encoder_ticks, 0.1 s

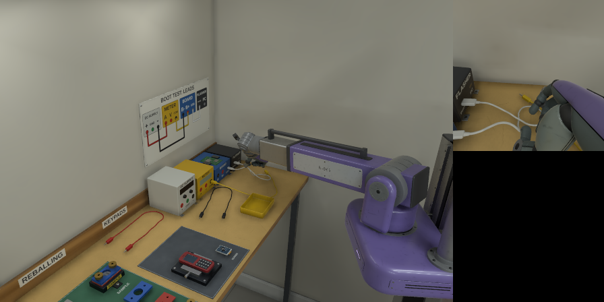R joints 44 83 123 -42 -68 115, 461 -563 85, 29 -31 -90, -76 -65 -2, 7, tips 18 29 104, 18 67 105, 6 36 87, -9 31 78, -18 32 70. Torso joints 689. Base. Camera 442 953 845, 8 -91 -41, -100 -9 0
2551,2989,123,1571,1276,3357,7,18,29,104,18,67,105,6,36,87,-9,31,78,-18,32,70,689,0,0,2048

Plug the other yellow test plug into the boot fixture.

2599,2976,139,1553,1251,3403,7,17,29,104,18,67,105,6,36,87,-9,31,78,-18,32,71,689,0,0,2048
